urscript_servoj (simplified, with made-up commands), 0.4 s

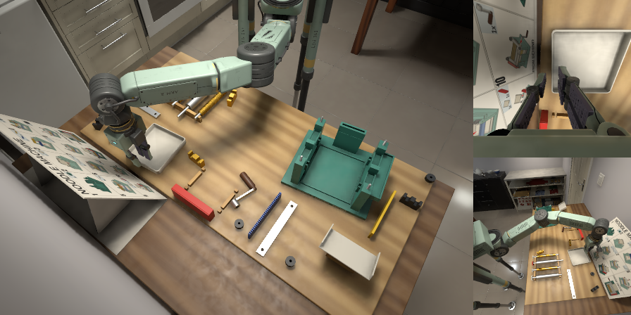R joints 3 108 93 61 73 97 50, 747 -363 72, 0 0 -100, -91 41 0, 22. Torso joints 587. Base. Camera 1196 -12 795, -54 -9 -83, -12 99 -3
servoj([0.0588, 1.8888, 1.6174, 1.0636, 1.2693, 1.6862, 0.8658])
rq_move(209)
set_torso([0.587])
set_base([0.000, 0.000, 0.0000])

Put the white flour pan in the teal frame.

servoj([0.0521, 1.8737, 1.6248, 1.0822, 1.2771, 1.6663, 0.8491])
set_base([0.000, 0.000, 0.0001])
